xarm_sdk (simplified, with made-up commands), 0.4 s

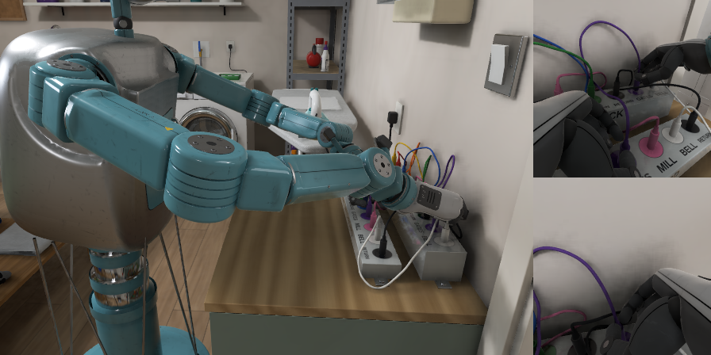R 727 -146 86, 33 65 -68, 90 -44 2, 1, tips 23 34 108, 19 54 106, 7 45 63. L 616 -52 50, -16 -73 -67, -97 24 -2, 7, tips 18 -31 107, 18 -63 108, 6 -43 74. Base. Camera 445 -842 436, -7 93 -37, 100 7 0
right.set_servo_cartesian([727.5, -146.1, 86.0, 178.5, -47.1, 65.0])
right.set_gripper_position(6)
right.move_thumb(22.7, 33.6, 108.2)
right.move_index(19.2, 53.6, 105.6)
right.move_middle(6.8, 44.8, 62.8)
left.set_servo_cartesian([616.0, -52.5, 49.8, -178.2, -48.1, -105.0])
left.set_gripper_position(65)
left.move_thumb(17.5, -31.0, 106.7)
left.move_index(17.7, -63.4, 107.9)
left.move_middle(6.3, -43.3, 74.1)
base.move(0.0, 0.0, 0.0)

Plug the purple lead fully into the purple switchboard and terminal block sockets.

right.set_servo_cartesian([725.9, -147.0, 68.8, 179.5, -46.5, 64.2])
right.set_gripper_position(0)
right.move_thumb(21.5, 60.2, 88.2)
right.move_index(24.1, 33.1, 92.0)
right.move_middle(6.8, 44.9, 62.7)
left.set_servo_cartesian([616.9, -52.7, 48.9, -178.4, -48.1, -104.9])
left.set_gripper_position(67)
left.move_thumb(16.9, -30.4, 106.6)
left.move_index(18.0, -63.8, 107.9)
left.move_middle(6.2, -43.0, 74.1)
